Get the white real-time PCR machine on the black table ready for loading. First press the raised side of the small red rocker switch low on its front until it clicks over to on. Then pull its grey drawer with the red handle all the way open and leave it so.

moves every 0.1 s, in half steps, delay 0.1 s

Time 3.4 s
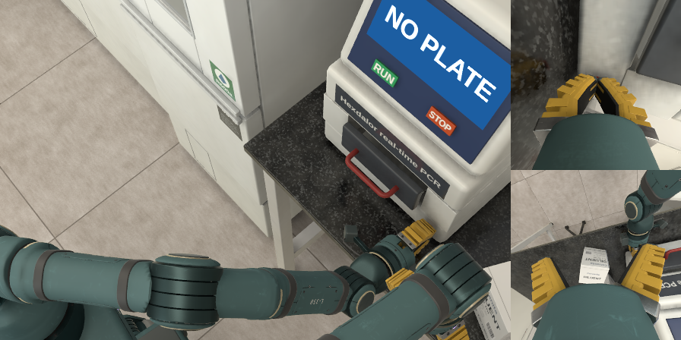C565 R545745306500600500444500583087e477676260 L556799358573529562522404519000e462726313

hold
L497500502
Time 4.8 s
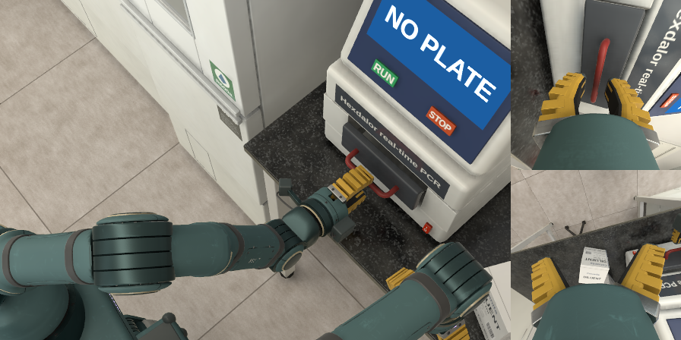C565 R545745307500600500444500583087e477676260 L529779375575521563516402514031e450700318

L520504518
L510504510
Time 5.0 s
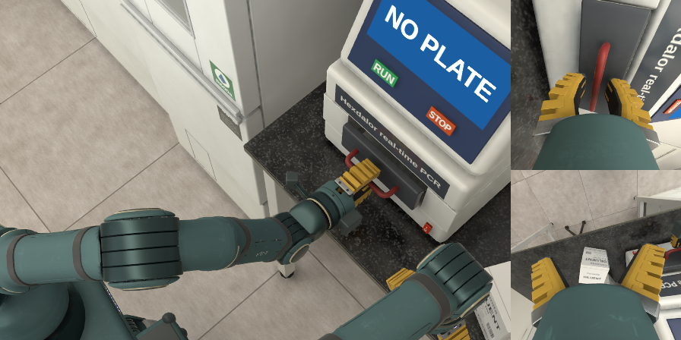C565 R545745306500600500444500583087e477676260 L531780378574521563516402514031e452702320

hold
hold
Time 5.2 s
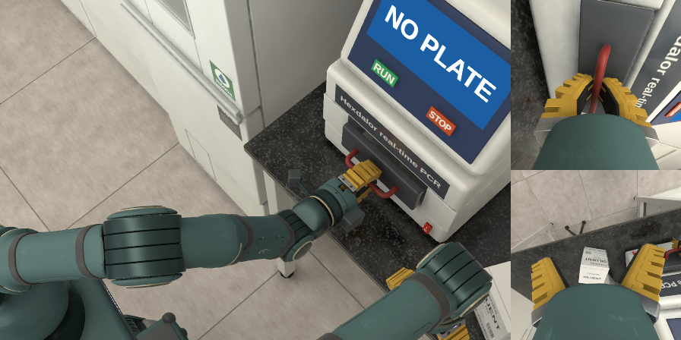C565 R545745307500600500444500583087e477676260 L532780379574521563516402514000e452702321

hold
hold
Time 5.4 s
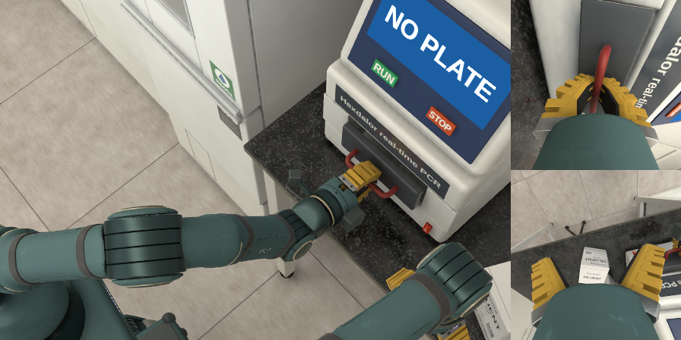C565 R545745307500600500444500583087e477676260 L532780379574521563516402514000e452703321

hold
L495500493
L486500488
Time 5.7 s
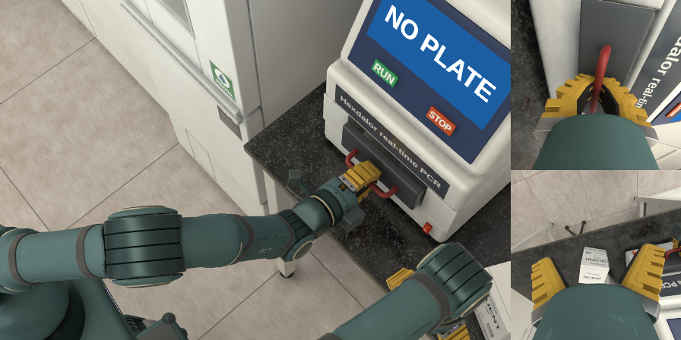C565 R545745307500600500444500583087e477676260 L532780379574521563516402514000e452703321

L472500474
L458500461
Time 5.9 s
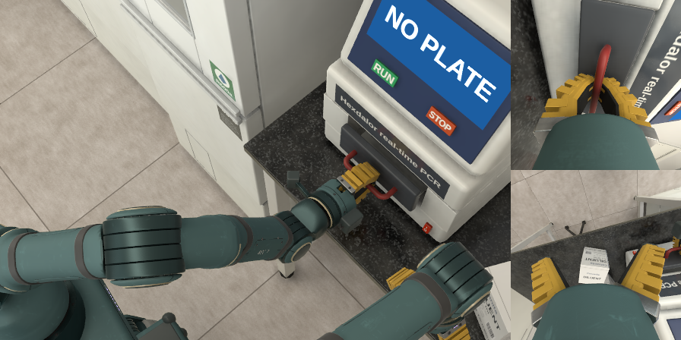C565 R545745307500600500444500583087e477676260 L531780378574521563516402514000e452702321

L449500455e479480466
L445500450e477480460
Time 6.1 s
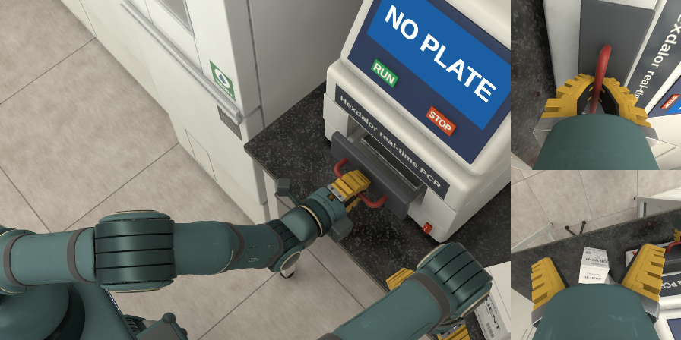C565 R545745306500600500444500583087e477676260 L526780374574521563516402514000e450700319

L444500449e476480463
L441500448e476480466
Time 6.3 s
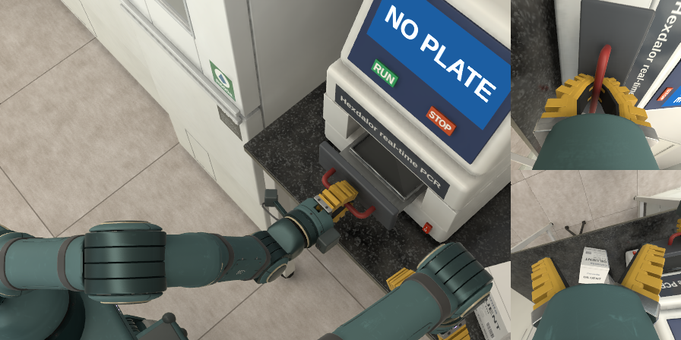C565 R545745307500600500444500583087e477676260 L520780369574521563516402514000e448698315

L445500450e474482467
L448500454e475486469
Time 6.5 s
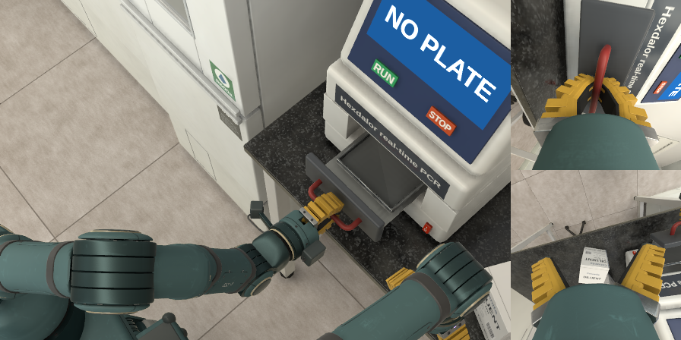C565 R545745307500600500444500583087e477676260 L514780363574521563516402514000e445696311

L455500461e478488472
L466500470
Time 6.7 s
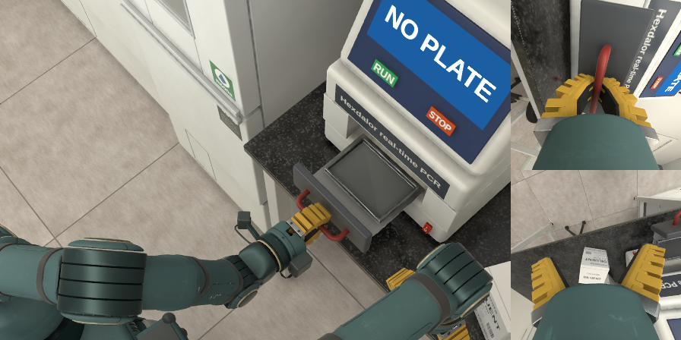C565 R545745307500600500444500583087e477676260 L508780359574521563516402514000e443694308

L478500479
L484500484
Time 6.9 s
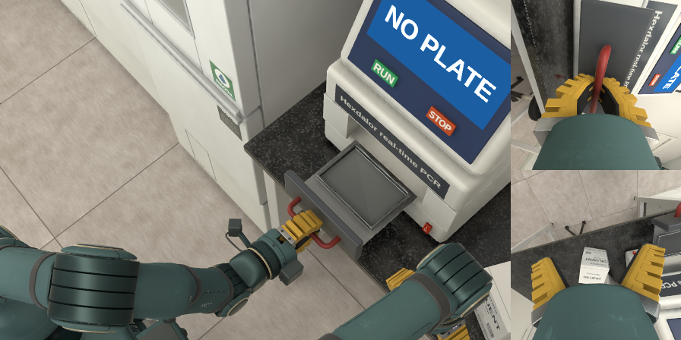C565 R545745306500600500444500583087e477676260 L505780356574521563516402514000e441693306

L485500486
L486500488
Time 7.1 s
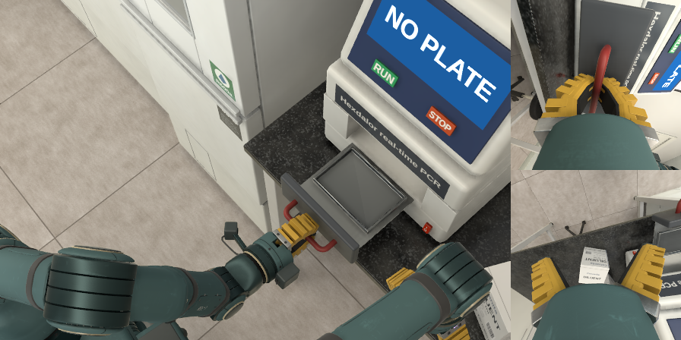C565 R545745307500600500444500583087e477676260 L504780355574521563516402514000e440692305

L487500489500500500500
hold
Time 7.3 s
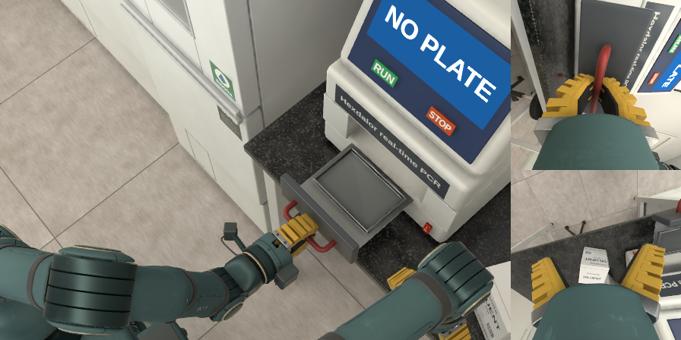C565 R545745307500600500444500583087e477676260 L504780355574521563516402514000e439692304

hold
hold
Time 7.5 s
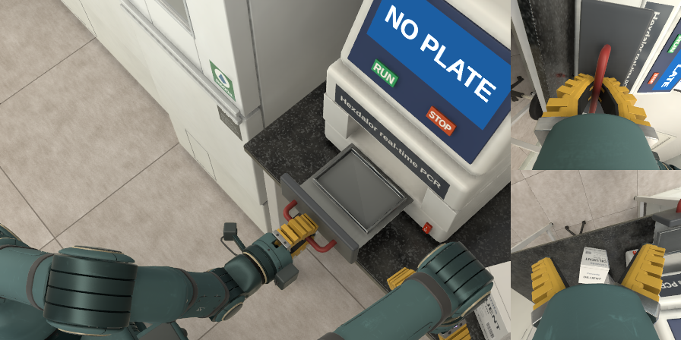C565 R545745307500600500444500583087e477676260 L504780355574521563516402514000e440692304

L489500488500500500529
hold
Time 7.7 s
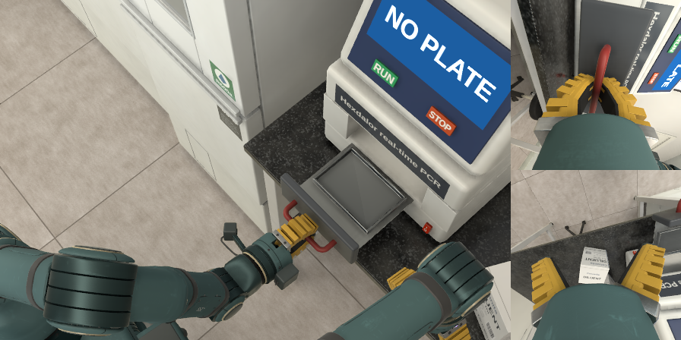C565 R545745307500600500444500583087e477676260 L504780355574521563516402514000e440692304

hold
hold
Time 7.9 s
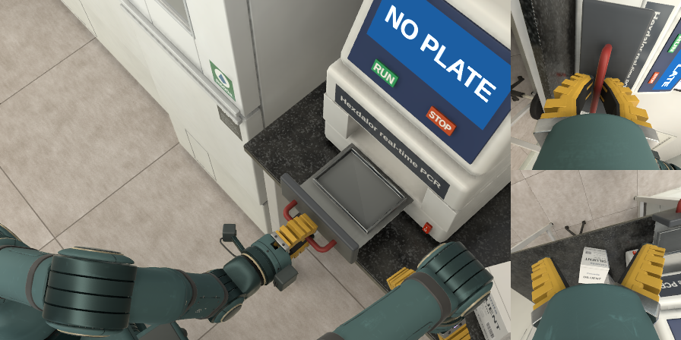C565 R545745307500600500444500583087e477676260 L503780354575521563516402513023e439692304

hold
hold
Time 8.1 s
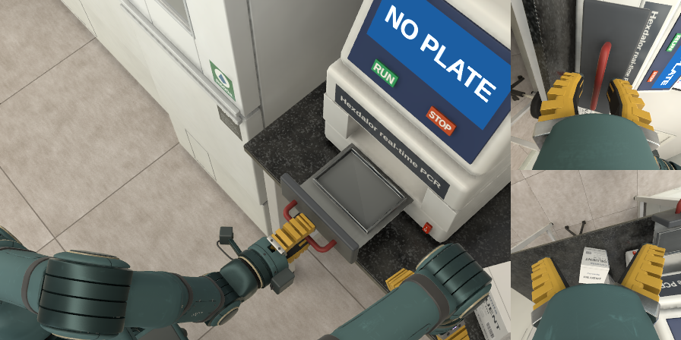C565 R545745306500600500444500583087e477676260 L502780353575521563516402513037e439692303

L496498498500500500540
L485494489500500500540
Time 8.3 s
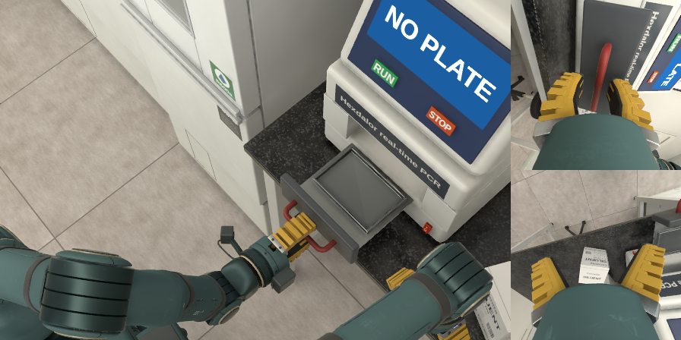C565 R545745307500600500444500583087e477676260 L502780353574521563516402514043e439692303

L470492475500500500533
L456488462e466482470
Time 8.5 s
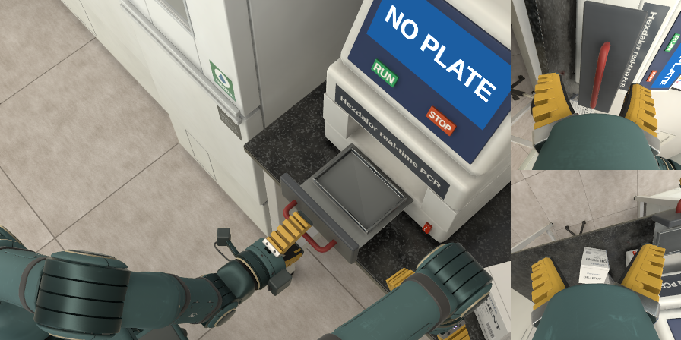C565 R545745306500600500444500583087e477676260 L500779352574521563516402514082e438691303

L454486459
L464490467
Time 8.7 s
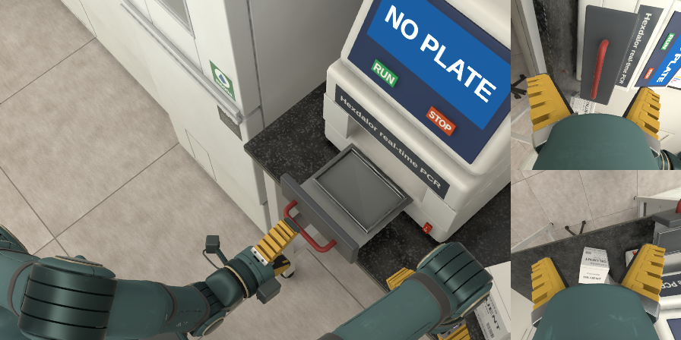C565 R545745307500600500444500583087e477676260 L495778347575521563516402514087e435689300

L479494481
hold
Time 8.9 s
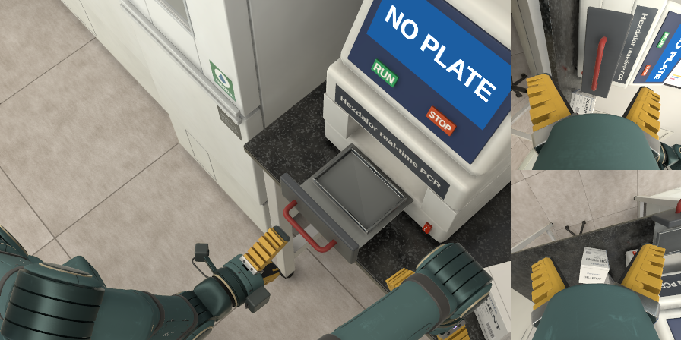C565 R545745306500600500444500583087e477676260 L491777344575521563516402514087e431688298

hold
hold
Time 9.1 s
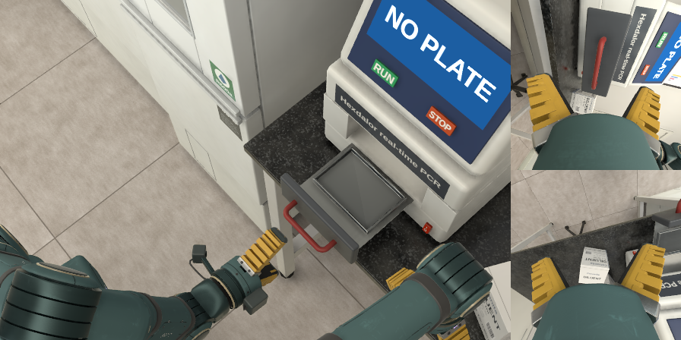C565 R545745307500600500444500583087e477676260 L491777344575521563516402514087e430687297

hold
hold
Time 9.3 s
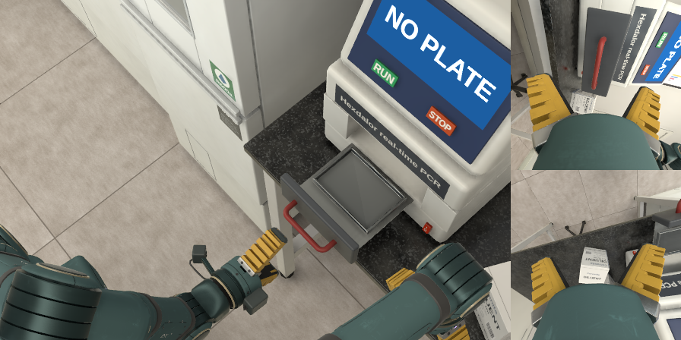C565 R545745306500600500444500583087e477676260 L491777344574521563516402514087e430687297

hold
hold
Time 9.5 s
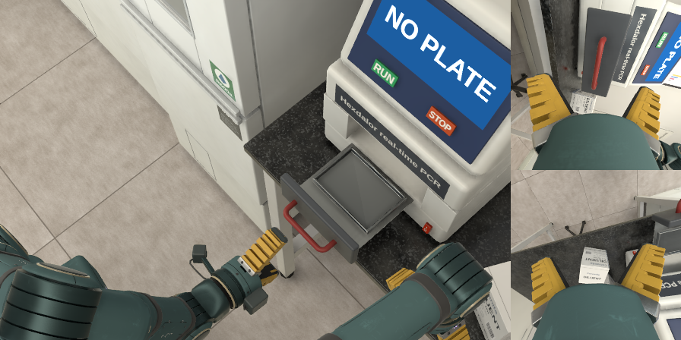C565 R545745306500600500444500583087e477676260 L491777344574521563516402514087e430687297

hold
hold
